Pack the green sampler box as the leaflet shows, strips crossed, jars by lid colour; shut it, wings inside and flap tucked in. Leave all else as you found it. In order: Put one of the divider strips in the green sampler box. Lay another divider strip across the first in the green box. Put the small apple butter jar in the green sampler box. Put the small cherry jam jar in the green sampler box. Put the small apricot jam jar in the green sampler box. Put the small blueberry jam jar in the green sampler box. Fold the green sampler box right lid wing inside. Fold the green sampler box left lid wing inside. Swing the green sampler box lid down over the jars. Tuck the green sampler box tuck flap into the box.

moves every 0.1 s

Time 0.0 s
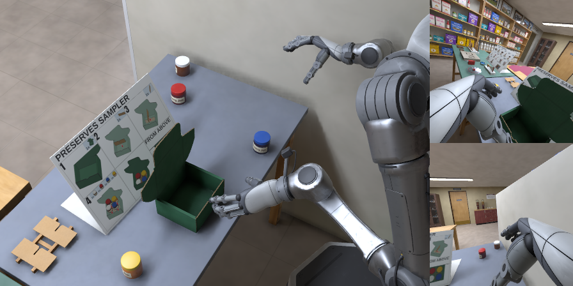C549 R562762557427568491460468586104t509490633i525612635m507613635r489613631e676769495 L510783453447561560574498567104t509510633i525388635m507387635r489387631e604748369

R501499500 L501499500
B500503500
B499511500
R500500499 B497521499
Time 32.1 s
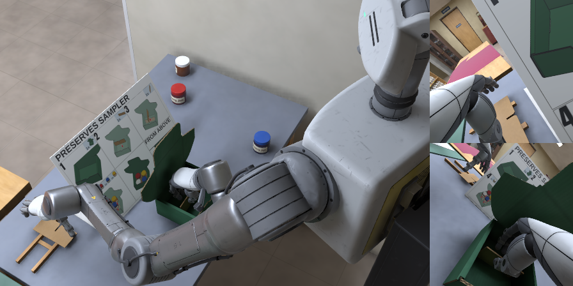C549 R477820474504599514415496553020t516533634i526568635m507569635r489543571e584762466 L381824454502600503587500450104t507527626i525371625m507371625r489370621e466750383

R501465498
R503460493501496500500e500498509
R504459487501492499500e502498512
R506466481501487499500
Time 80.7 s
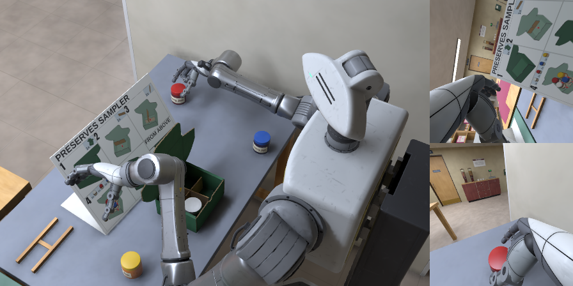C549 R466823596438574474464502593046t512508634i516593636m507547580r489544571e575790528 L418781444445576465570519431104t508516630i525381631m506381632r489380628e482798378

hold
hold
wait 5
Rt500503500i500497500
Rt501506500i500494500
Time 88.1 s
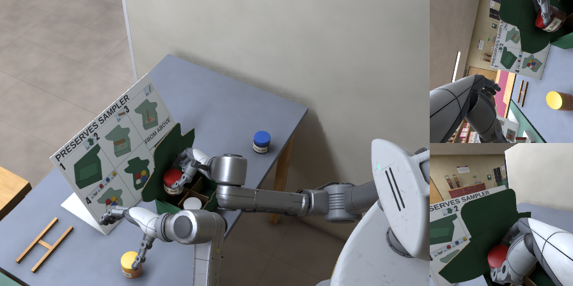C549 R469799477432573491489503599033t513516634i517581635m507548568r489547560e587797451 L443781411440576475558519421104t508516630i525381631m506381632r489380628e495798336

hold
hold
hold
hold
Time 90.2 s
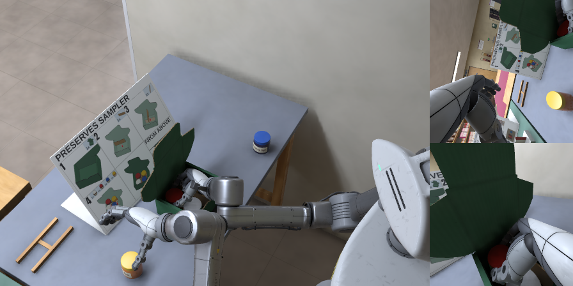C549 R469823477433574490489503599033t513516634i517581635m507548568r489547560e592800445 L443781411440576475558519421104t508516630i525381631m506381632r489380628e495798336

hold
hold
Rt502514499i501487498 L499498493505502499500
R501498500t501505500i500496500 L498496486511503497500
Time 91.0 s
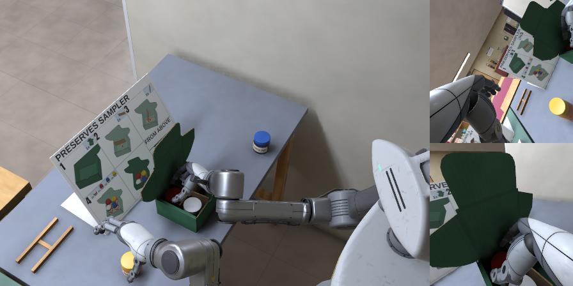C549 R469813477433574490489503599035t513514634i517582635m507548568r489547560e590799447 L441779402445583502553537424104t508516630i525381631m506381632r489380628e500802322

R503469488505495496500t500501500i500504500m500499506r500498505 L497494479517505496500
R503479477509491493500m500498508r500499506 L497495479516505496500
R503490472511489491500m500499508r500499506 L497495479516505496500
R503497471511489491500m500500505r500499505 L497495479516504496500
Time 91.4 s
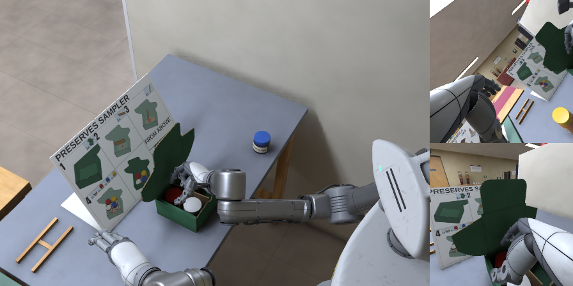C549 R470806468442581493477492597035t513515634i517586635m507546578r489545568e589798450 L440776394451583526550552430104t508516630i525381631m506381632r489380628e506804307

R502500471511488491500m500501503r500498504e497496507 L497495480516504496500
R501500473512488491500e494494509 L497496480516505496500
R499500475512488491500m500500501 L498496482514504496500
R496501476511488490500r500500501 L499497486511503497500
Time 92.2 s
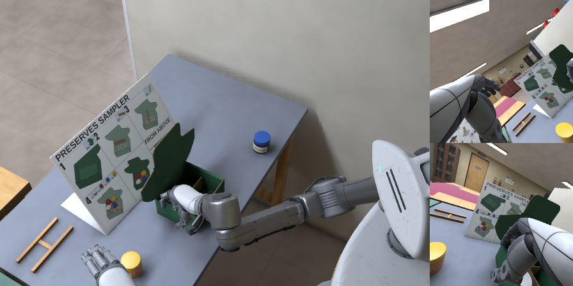C549 R468807448466594508441472576035t513515634i517586635m507547580r489543571e581793454 L439775386459577549549564441104t508516630i525381631m506381632r489380628e515803290

R491501481511488491500e480488506
R491501481511488491500e480488504
R491501481511489490500e480489502
R492501481511489490500
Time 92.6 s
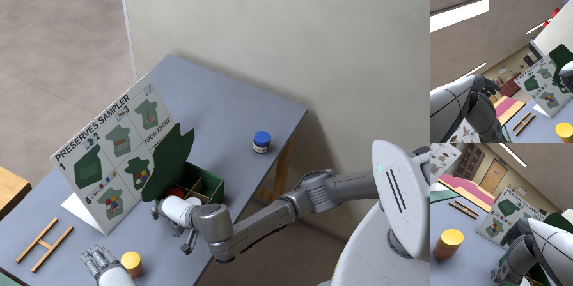C549 R464809440477595520425470559035t513515634i517586635m507547580r489543571e572788455 L439775386459577549549564441104t508516630i525381631m506381632r489380628e515803290

R492500480511488491500
R491501481511488491500
R491501482511488491500
R490501482511488491500
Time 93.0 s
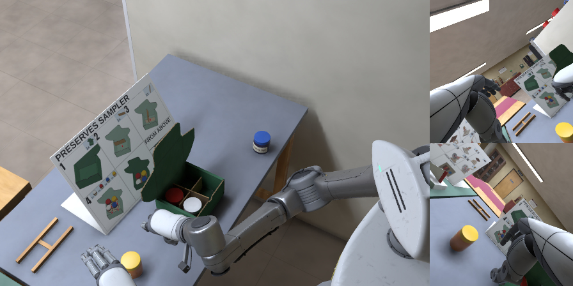C549 R460809433485593533413472540035t513515634i517586635m507547580r489543571e564784454 L439775386459577549549564441104t508516630i525381631m506381632r489380628e515803290

R490501482511488491500
R489501483511488491500e477484497
R487501485511488491500
R486501487511489491500
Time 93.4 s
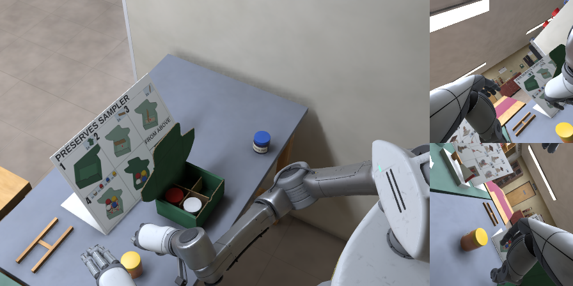C549 R455810426491588547404479520035t513515634i517586635m507547580r489543571e555778452 L439775386459577549549564441104t508516630i525381631m506381632r489380628e515803290

R484502488511489491500
R482502489511488491500
R480501491511488491500
R480501492511488491500
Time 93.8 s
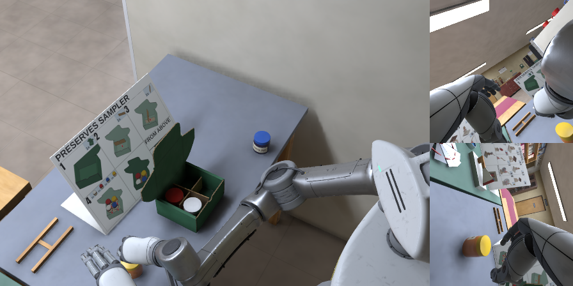C549 R446811423493580560400491501035t513515634i517586635m507547580r489543571e545771448 L439775386459577549549564441104t508516630i525381631m506381632r489380628e515803290

R483501494510490492500
R486500495507492494500
R493500498504495497500
hold
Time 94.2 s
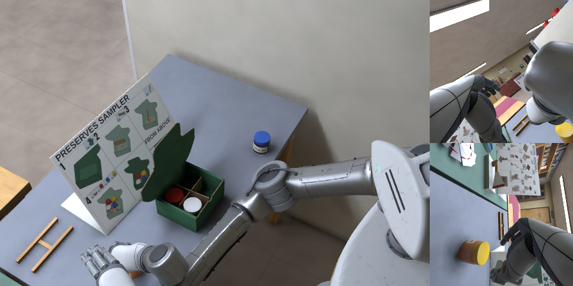C549 R441812421493574567400499490035t513515634i517586635m507547580r489543571e539766444 L439775386459577549549564441104t508516630i525381631m506381632r489380628e515803290

R501499501
hold
hold
hold
L502499501
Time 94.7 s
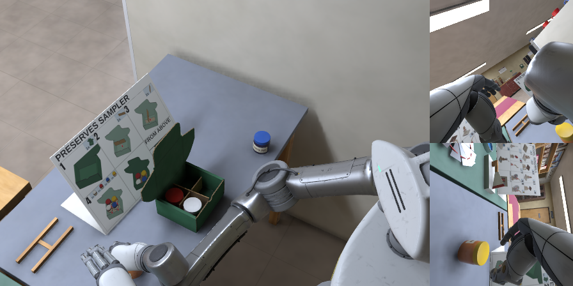C549 R441812421493574567400499490035t513515634i517586635m507547580r489543571e539766444 L439775386459577549549564441104t508516630i525381631m506381632r489380628e515803290

L502499502
L502499502
R502499500
hold
hold
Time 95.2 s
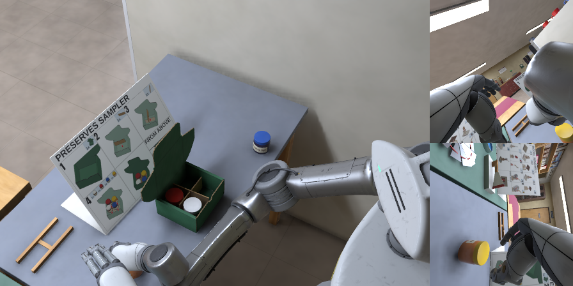C549 R441812421493574567400499490035t513515634i517586635m507547580r489543571e539766444 L439775387459577549549564441104t508516630i525381631m506381632r489380628e515803291

R501507500t500496500i500505500
R500516500t499493500i500508500e499502496
R500521500e497498497
R501520500e496495499
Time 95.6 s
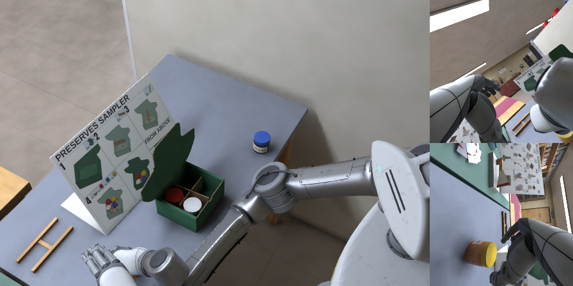C549 R441819421493574567400499491045t512509634i517593635m507547580r489543571e539767443 L439775387459577549549564441104t508516630i525381631m506381632r489380628e515803291

R501517500e496495499
R502513500e497497498
R502507500e499498498
hold
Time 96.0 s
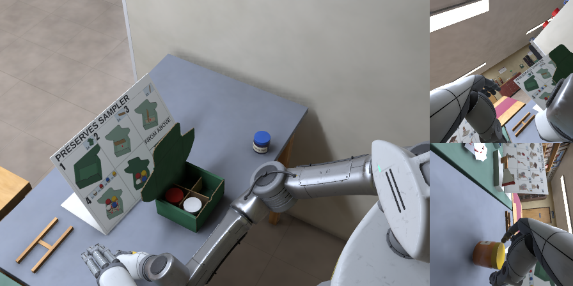C549 R441824421493574567400499490046t512509634i517594635m507547580r489543571e538765442 L439775387459577549549564441104t508516630i525381631m506381632r489380628e515803291

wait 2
Rt501504500i500496500
Rt501507500i500492500
Rt502510500i500489500
Rt502510500i500489500
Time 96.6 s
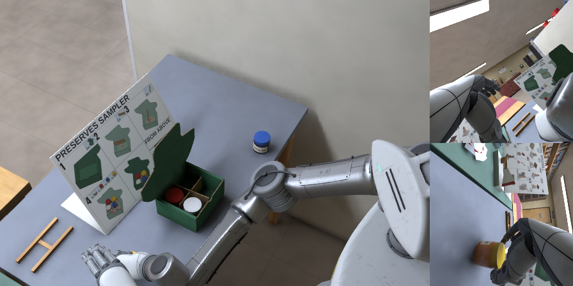C549 R441824421493574567400499490035t513515634i517586635m507547580r489543571e538765443 L439775387459577549549564441104t508516630i525381631m506381632r489380628e515803291

Rt501508500i499495500
Rt499501500i500495500r500500499
Rt500507499i502489499m500500497r500500497
R501499500t500513498i502482497
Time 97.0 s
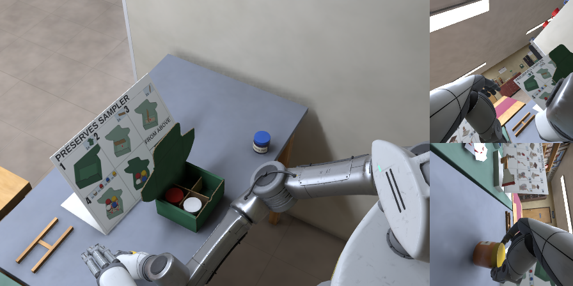C549 R441824421493574567400499490032t513517634i516583636m507547579r489543570e538765443 L439775387459577549549564441104t508516630i525381631m506381632r489380628e515803291

R502493500t500514498i501484497m500500496r500500497
R503483500t501519497i501482497m500500497r500500497
R511475504500499500500t501519497m500500497r500500497
R525473510500498500500t501519497m500500497r500501497
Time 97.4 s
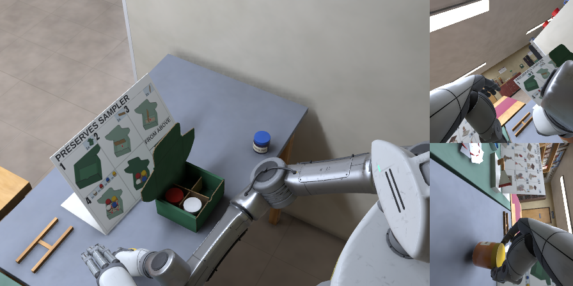C549 R443818421492574567401499490031t513517634i516582636m507547575r489543566e539764446 L439775387459577549549564441104t508516630i525381631m506381632r489380628e515803291

R537476517500497500500t501518497m500500497r500501497e521496542
R542481524500496500500t501518497m500500497r500501497e527496546
R541482530500496500500t501518497m500500497r500501497e531493547
R536479536501496499500t500518497i502482496m500500497
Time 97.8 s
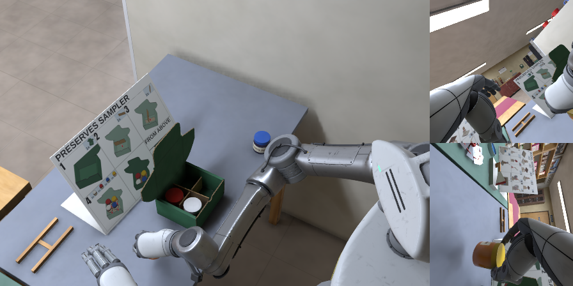C549 R458810431488575566401498484031t513517634i516582636m507547571r489545562e550762465 L439775387459577549549564441104t508516630i525381631m506381632r489380628e515803291

R531477539501496499500t500518497m500501498r500501498
R527476541500496500500t500518497m500501498r500502499
R525475542500496500500t500518497m500501499e533478539
R524475542500496499500t500518497e534474537
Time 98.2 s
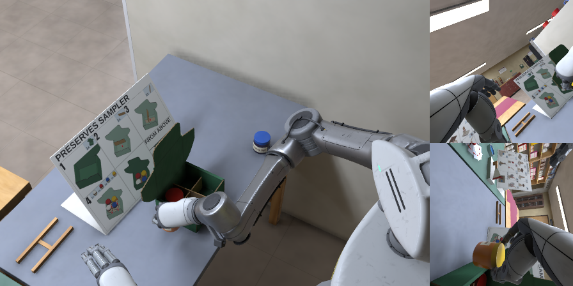C549 R469800448483574565403498477032t513517634i516582635m507548568r489547560e564755483 L439775387459577549549564441104t508516630i525381631m506381632r489380628e515803291

R523477543500496499500t500518497e536474534
R522481546500496500500t500518497e539475530
R518489548501496500500t500518497e540478526
R513497550500496500500t500518497e537482520
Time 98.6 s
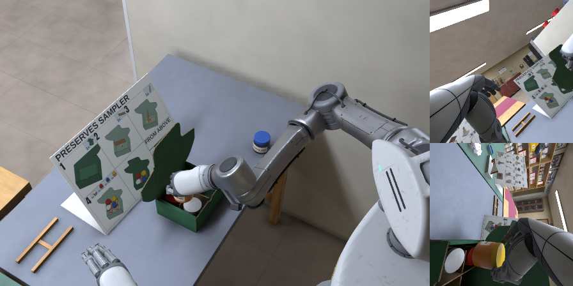C549 R477793467480574564404499471032t513517634i516582635m507548568r489547560e580745496 L439775387459577549549564441104t508516630i525381631m506381632r489380628e515803291

R508506549500496500500t500518497e531488514
R503512546500497500500t500518497e524493509
R501514538500497500500t500518497e516498504
R500511527t500518497e510500502 L501499499
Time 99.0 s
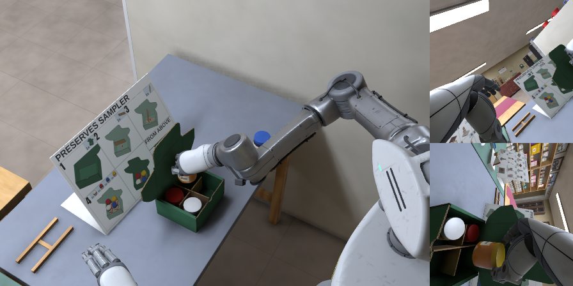C549 R478797487477574563406499466032t513517634i516582635m507548568r489547560e591741501 L439775387459577549549564441104t508516630i525381631m506381632r489380628e515803291

R500506515t500518497e504500501
R501502506t500518497
Rt500518497
Rt500518497
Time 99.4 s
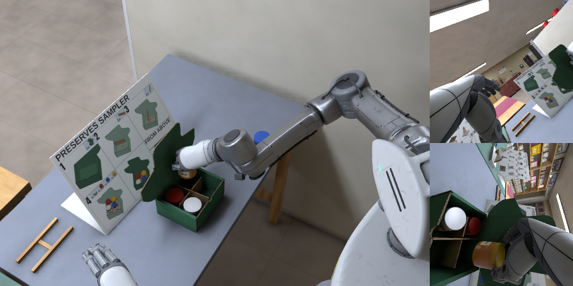C549 R478799491476575562406499465032t513517634i516582635m507548568r489547560e592741501 L439775387459577549549564441104t508516630i525381631m506381632r489380628e515803291

Rt500518497
Rt499518497
R501500499t499518497
R500509500500499500500t499518497
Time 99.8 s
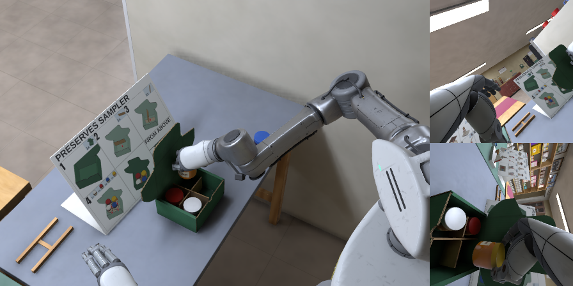C549 R478800491476574562406499465032t513517634i516582635m507548568r489547560e592741501 L439775387459577549549564441104t508516630i525381631m506381632r489380628e515803291

R498520502500498499500t499518497
R499529502t499518497
R500534500t499518497
R501536498t499518497
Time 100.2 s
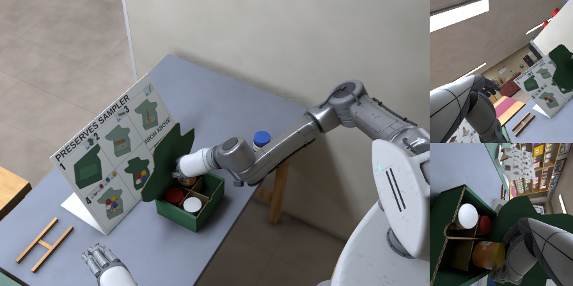C549 R477811492476575562407500464032t513517634i516582635m507548568r489547560e592749498 L439775387459577549549564441104t508516630i525381631m506381632r489380628e515803291

R501533497t499518497e498524488
R502525498t499518497e499517491
R501516498t499518497e499511494
R501507499t499518497e499506497
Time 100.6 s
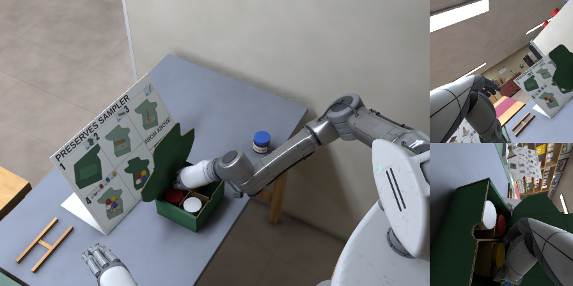C549 R477823491476575562407500464032t513517634i516581635m507548568r489547560e592757495 L439775387459577549549564441104t508516630i525381631m506381632r489380628e515803291

R501501499t499518497e499502499
Rt499518497i503483497e499501499
R501501499t499519497
R501502499t499514498i502487498 L501500502
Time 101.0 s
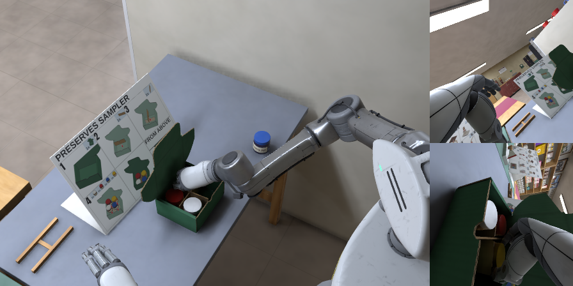C549 R477823491476575562407500464032t513517634i516581635m507548568r489547560e592757494 L439775387459577549549564441104t508516630i525381631m506381632r489380628e515803291

Rt500505500i500496500 L500502510
R501500499t500499500i499500500 L499504522
R501492499i500501500 L499508535
R501481500 L499510545
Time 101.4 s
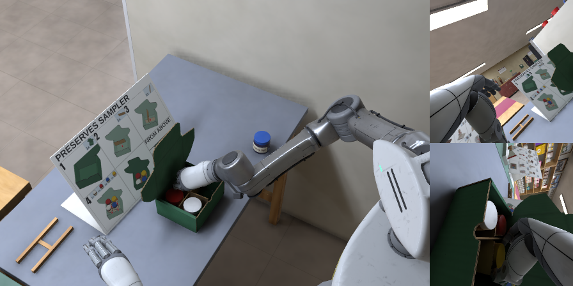C549 R477822491476575562407500464035t513515634i515583635m507548568r489547560e592756495 L438777396459577549549564441104t508516630i525381631m506381632r489380628e514805299

R501470500t500499500i500501500 L499511549
R503465501500501500500i500503500m500499502r500499502e500475512 L499511550e494503542
R512468507497504500500t500501500m500499506r500498506 L499511550500499500500e488499535
R522476515493509500500t500501500m500498508r500497507 L498511550e483495530
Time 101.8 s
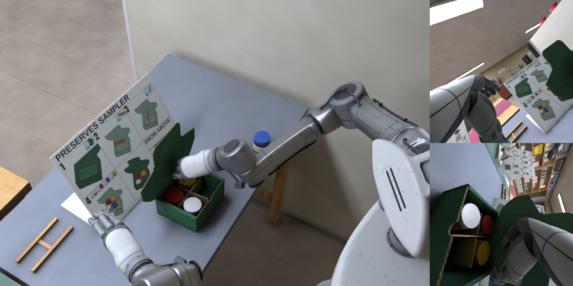C549 R479810492477576561406499466036t513514634i516585635m507547571r489546563e593747499 L437782417459577549550564441104t508516630i525381631m506381632r489380628e511806317

R530487522490512499500m500499508r500498507 L498512551e481493529
R534496525489513499500m500500506 L498512551e477491527
R535500526489514499500r500500503 L498512551e477490528
R535501525489514499500 L498512550e477487529
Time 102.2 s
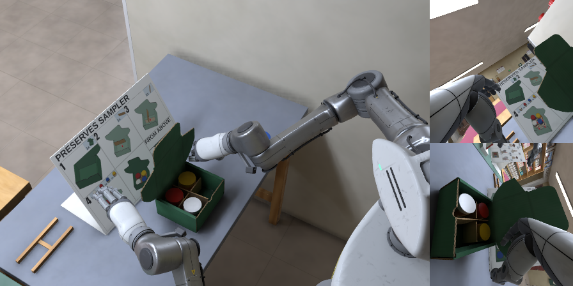C549 R493807502489585552401496484035t513515634i516586635m507547579r489544570e605742503 L436788439459577548550564441104t508516630i525381631m506381632r489380628e502803329

R535501525489514499500 L498511548e477486528
R535500525489514499500m500500501 L498510544e479485528
R535501525489514499500 L498508533501500500500e482487522
R535501525489514499500 L498505522e485489514
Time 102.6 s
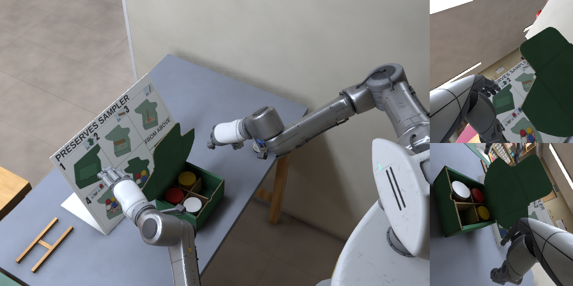C549 R508808513499592538400497505035t513515634i516586635m507547580r489544571e618737505 L435792458458577549550564441104t508516630i525381631m506381632r489380628e494797340

R535501525489514499500 L498502509e491493507
R535500525489514499500 L499500501e496497503
R535500525489514499500 Le499499501
R535501525489513499500
